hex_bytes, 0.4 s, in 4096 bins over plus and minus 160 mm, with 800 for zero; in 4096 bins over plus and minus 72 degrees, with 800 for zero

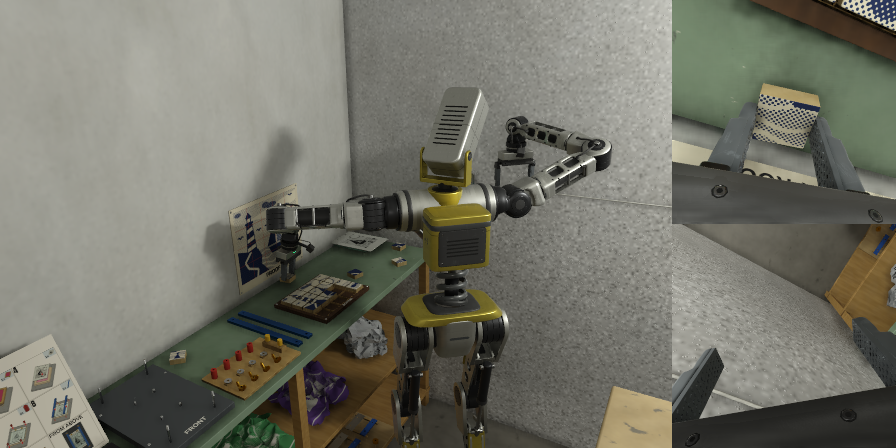R 612 550 1814, 0 100 0, -99 0 -11, 110. L -239 873 1829, -14 99 7, -45 0 -89, 45. Base. Camera 920, -2 35 94, 100 6 0

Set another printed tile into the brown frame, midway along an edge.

800800800800800800000A1887F70C7788024B2AED800800800
